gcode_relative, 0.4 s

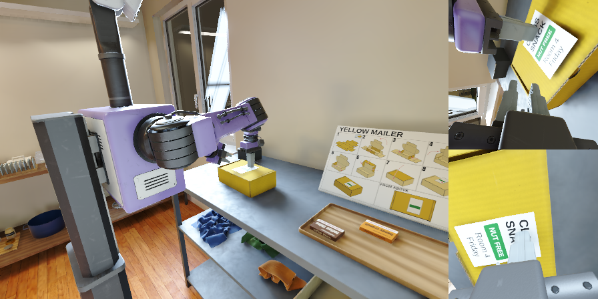R 597 10 93, -3 4 -100, 99 -11 -3, 0. L 495 66 144, 83 18 -52, -52 -9 -85, 19. Base. Camera -155 -670 469, 63 73 -27, 74 -67 -8

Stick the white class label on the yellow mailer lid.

T1 G91 G1 X-30.0 Y3.3 Z-2.4
T2 G91 G1 X41.9 Y81.6 Z14.4 A-1.3 B5.6 C-11.2 S22.4
M100 (base) 0.1 0.0 0.0
